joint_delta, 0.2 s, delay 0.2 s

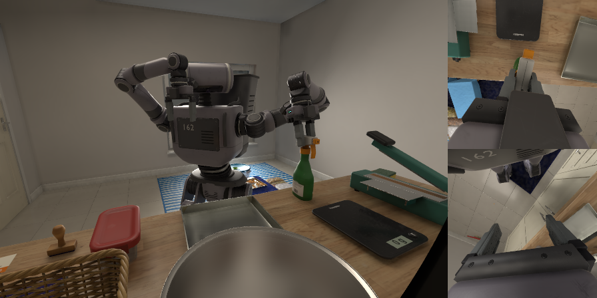R joints 134 8 -85 93 -46 98 -90, 279 9 275, 0 0 -100, 0 100 0, 94. L joints 58 124 -30 127 -70 93 -126, 242 480 201, 23 20 -95, 64 -77 0, 30. Torso joints 354. Camera 989 504 358, -89 -39 -25, -40 92 -2

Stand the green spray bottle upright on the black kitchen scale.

R500501500501500500500500 L497499510495505507499488
